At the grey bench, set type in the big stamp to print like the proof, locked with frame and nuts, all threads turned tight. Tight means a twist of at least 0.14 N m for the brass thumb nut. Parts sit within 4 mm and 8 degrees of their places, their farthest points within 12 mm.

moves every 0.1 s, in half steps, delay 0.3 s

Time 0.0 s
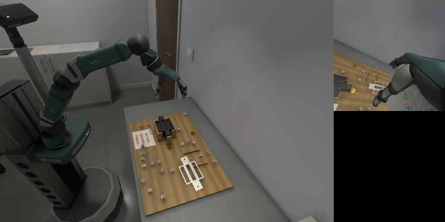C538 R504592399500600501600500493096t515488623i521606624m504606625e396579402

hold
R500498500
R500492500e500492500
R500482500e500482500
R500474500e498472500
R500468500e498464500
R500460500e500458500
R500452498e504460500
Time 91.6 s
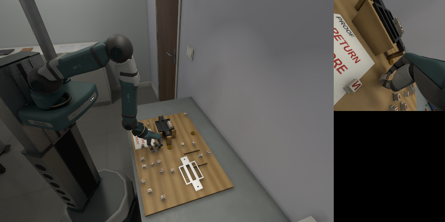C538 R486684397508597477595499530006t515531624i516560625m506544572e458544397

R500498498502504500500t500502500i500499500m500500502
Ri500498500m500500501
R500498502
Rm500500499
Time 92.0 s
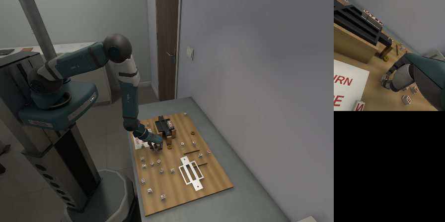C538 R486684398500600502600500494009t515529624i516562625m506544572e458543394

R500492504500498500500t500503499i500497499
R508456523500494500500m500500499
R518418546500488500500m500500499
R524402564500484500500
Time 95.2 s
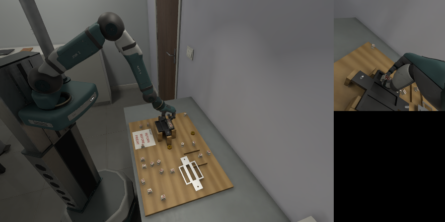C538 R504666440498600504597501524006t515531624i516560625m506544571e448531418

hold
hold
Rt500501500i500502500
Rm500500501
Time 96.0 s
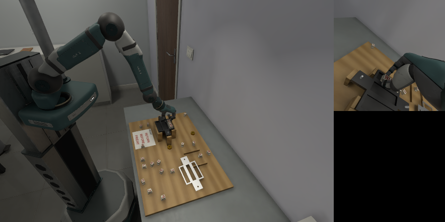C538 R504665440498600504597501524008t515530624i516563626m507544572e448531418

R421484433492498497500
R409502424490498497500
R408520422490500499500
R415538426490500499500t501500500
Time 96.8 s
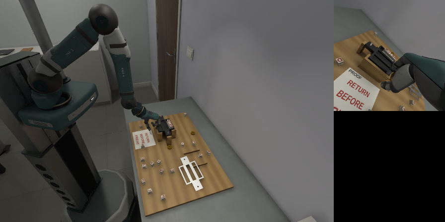C538 R477667417502600494597500524014t515526624i515567626m507544574e447526408

R462538463496504500500
R488526477
R505516487498502500500
R505508493
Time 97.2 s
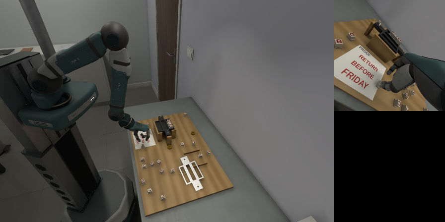C538 R466677407502600490598500522015t515526624i515567626m507544574e454536404

R502502498
hold
hold
R502508500
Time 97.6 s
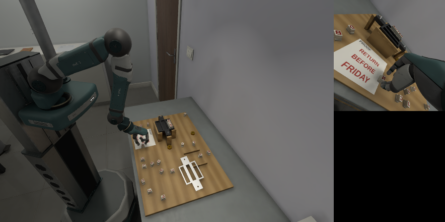C538 R466680405502599489598500521015t515526624i515567626m507544574e456541402

R502514502500498498500
R502518502
R502516500498498500500t500506500i501494500
R500510500t500510500
R500504500t500505500i501494500
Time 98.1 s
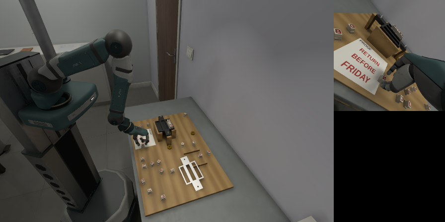C538 R466682405503599489598500522015t515526624i515567626m507544574e457544402

Rt500505500i500494500
Rt500501499i500497499
Rt500502499m500500498
R500500500502502500500
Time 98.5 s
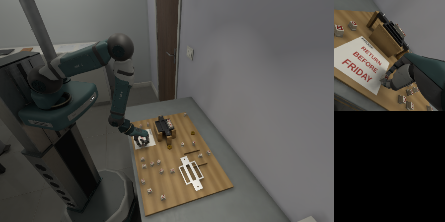C538 R466684405502599489597500522006t515532625i516562626m507544574e458545402

R500500498510516501500m500500498
R500502498520528502500t500501500i500499500
R500502496524536502500m500500501
R502500496522534502500t500498500i500501500
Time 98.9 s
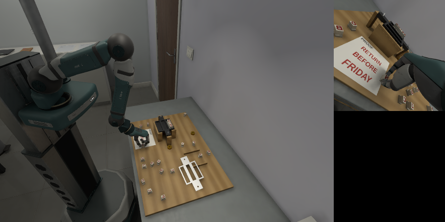C538 R466684405502599490598500521006t515532624i516561625m507544573e458545402

R500500498510516501500t500496500i500503500
R500500500498498500500t500502499i500498499
Rt500504499i500497499
R500500500498496500500m500499499
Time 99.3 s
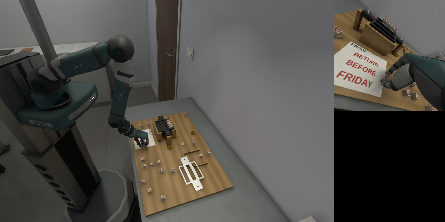C538 R466684405500600505600500497007t515531625i515562626m507544573e458546400

R500500500t501500500i500501500m500500501
R505492506500498500500i500499500m499500500
R525460528500492500500m500500499
R545426552500486500500t499501500
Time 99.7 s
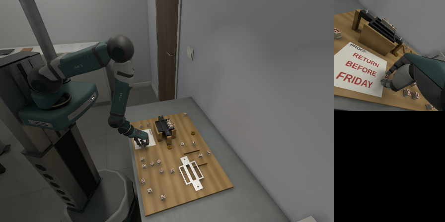C538 R466684405500600503600500500006t515532624i515561625m507544573e458546400

R559410567502484500500m500500498
R563412574502484500500t499502500
R572426582502484500500
R577444589502482502500
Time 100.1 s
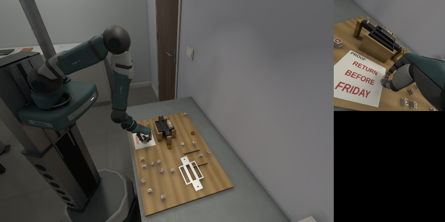C538 R473674412500600504600500507007t515531624i515561625m507544573e450531406

R579462595502484500500
R579476593502486500500i500498500
R570490582502488500500
R557500567502490500500t500502500
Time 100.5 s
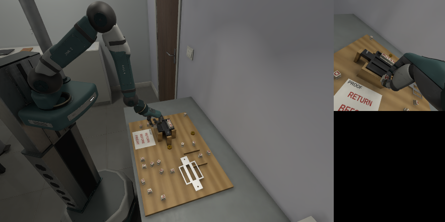C538 R486661427499600504598500518006t515532624i515561625m506544572e443522412

R532514541t501503499
R509526515
R500524502
R500516500t500502500
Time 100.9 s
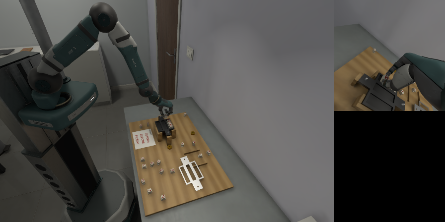C538 R502658445498600505596500527006t515532625i515561626m506544572e443525420

R500508500
hold
hold
R499502490497496494500
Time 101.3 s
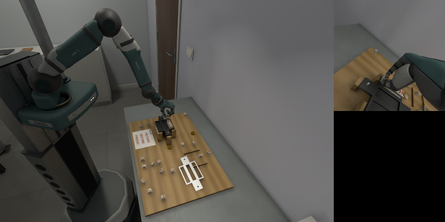C538 R503662446498600505596500527006t515532624i515561626m506544572e445528421

R500502484497494488500
R501504488
R501508494
R500512498
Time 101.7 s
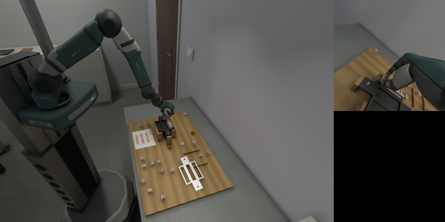C538 R503663446500600505596499528006t515532625i515561626m506544572e446529420

R500514498
hold
R500502500
hold
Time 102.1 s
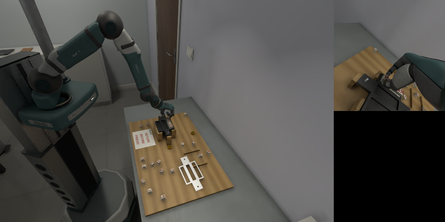C538 R503665444504600504595495529006t515532625i515561626m506544572e447531420

R500500500
hold
R500502502
R498502504500498500500
R498502502t500501500i500499500
Rt500499500i500501500
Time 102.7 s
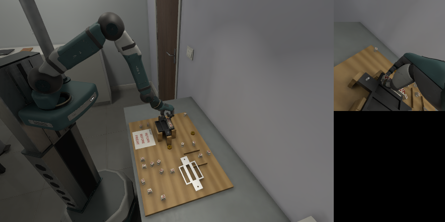C538 R503665444504600504595495529006t515532625i515561626m506544572e447531420

Rt500497500i500503500
hold
hold
Rm500500501
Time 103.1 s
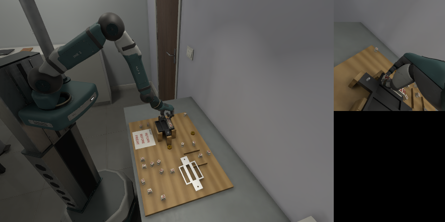C538 R503666444504600504595495530006t515532625i515562626m506544572e447531421

Rm500500502
Rt501501500
Ri500499500m500500502
Rt500501500
R500498500
R500486500
R492472501498498500500t500496500i500504500
R454470504490482497500
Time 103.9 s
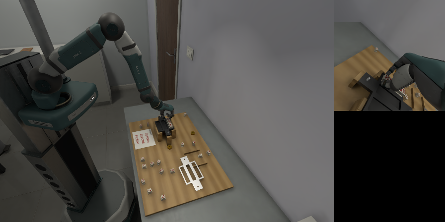C538 R503666444504600504595495530009t515530625i515563626m506544574e447531421

R412482508481466494500
R393504512479458492500
R391526512479458492500
R395544512479458492500
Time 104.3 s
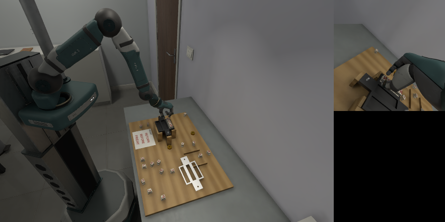C538 R497661445505600499592496539013t515527625i516566626m506544574e442525422

R399554512481458490500
R405554511483460490500
R411550510485462489500
R425542509489468489500
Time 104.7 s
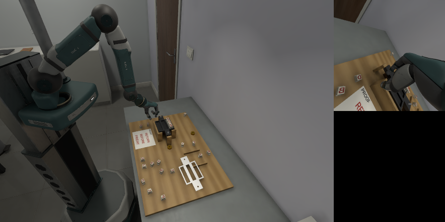C538 R474667446514598487576498565014t515526625i516567626m506544574e442529430

R440536506493474491500
R472526505495486494500
R498516504
R506508503
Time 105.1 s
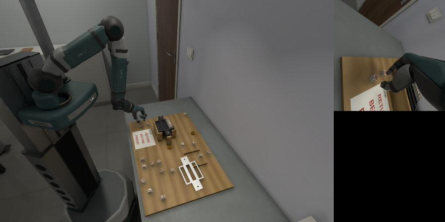C538 R458677448527595483556500583015t515526625i516567626m506544574e443540440

hold
hold
hold
R500510500493480485500
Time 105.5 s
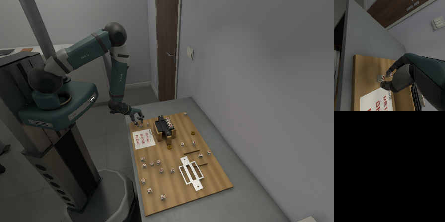C538 R456680448529594482552500585015t515526625i516567626m506544574e444542441

R498520500483462467500
R496524500482456456500
R494520499484460455500t500507500i500494500
R496512498491476471500
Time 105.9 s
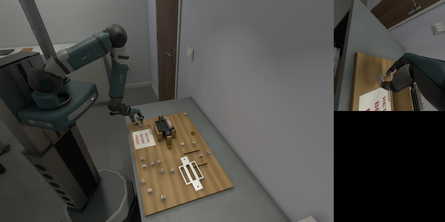C538 R457682448542589482541500591015t515526625i516567626m506544574e445548443

R498504500497492488500t500507500i500493500
Rt500506500i500494500
Rt500502499i500496499m500500499
Rm500500498
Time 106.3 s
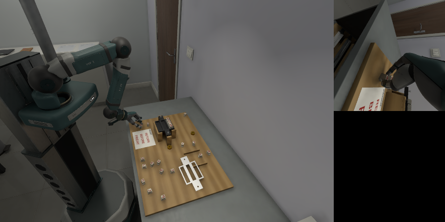C538 R457684448563576485523500597006t515532625i516562626m506544574e446559446

R500500500502504504500
R504500500508518521500i500498499m500500498
R506498501516534539500
R506498501522544544500
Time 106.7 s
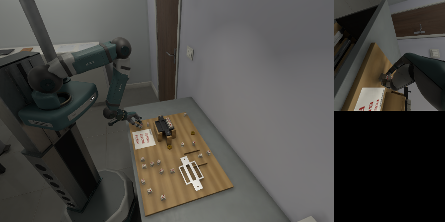C538 R457684448562577485524500597006t515532625i515560626m506544573e446558446

R504498500526550542500
R504498500527552536500
R504498500531552531500t501502500i500499500
R504500498533554527500t500501500
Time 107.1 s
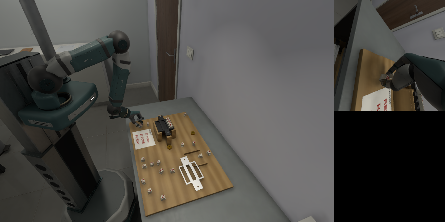C538 R457684449537592483547497588006t515532624i515560626m506544572e446551443

R504500496532550523500t500499500i500501500
R502498498t500496500i500503500
R500496500502502500500t501503499i501497499m500499502
Rm500499501
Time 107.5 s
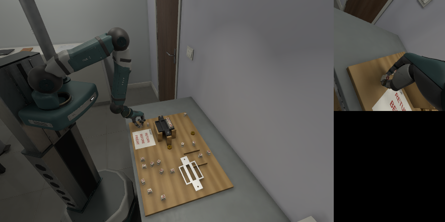C538 R457684449509600499581493559007t514531625i515561626m506544572e447547439

Ri500496499
Rm500500499
R504494496
R527462485500508500500m500500499
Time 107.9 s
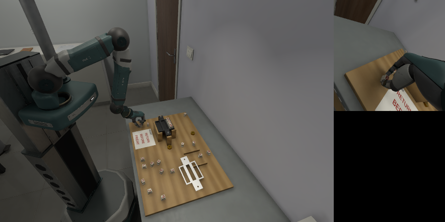C538 R457684449509600500581493558006t515532624i516560625m506543573e447547439

R554428473500516500500m500500499
R571414463500520500500
R578416458500520500500
R586430456500522500500
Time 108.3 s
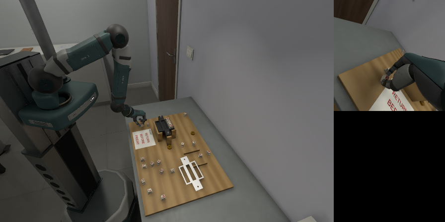C538 R461679447509600499583493555006t515531624i516560625m506543572e447543437

R594446453500522500500
R598468449500522500500
R597488447500520500500
R588502452500518500500
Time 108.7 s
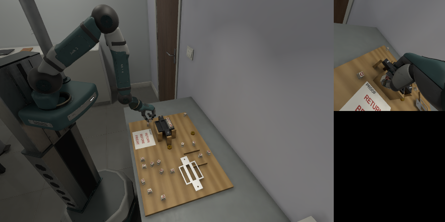C538 R477663439508600499591493541006t515531624i516560625m506543572e442525423

R571508461500514500500
R540510476
R513512489
hold
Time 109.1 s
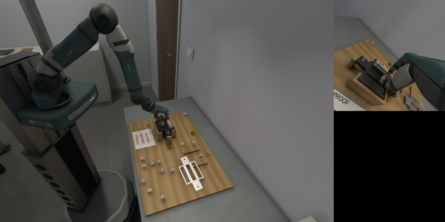C538 R498661428507600498596494527006t515531624i516560625m506543572e445525412

hold
R500500500
hold
R500500500
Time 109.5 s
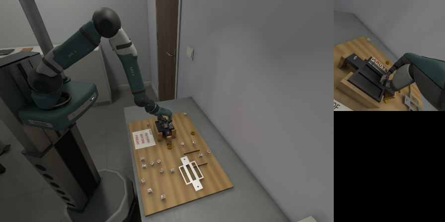C538 R500662427508600498596493527006t515531624i516560625m506543572e447527412

R501504494498498498500
R503508490496498496500
R503514492498498498500
R500516496
R500510498
hold
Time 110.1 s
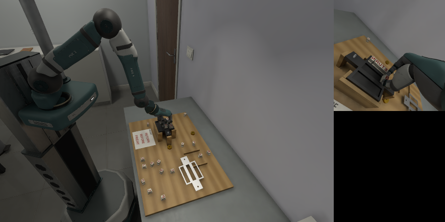C538 R500664426509600496596492528006t515531624i516560625m506543572e448528411

R500500500
hold
hold
hold
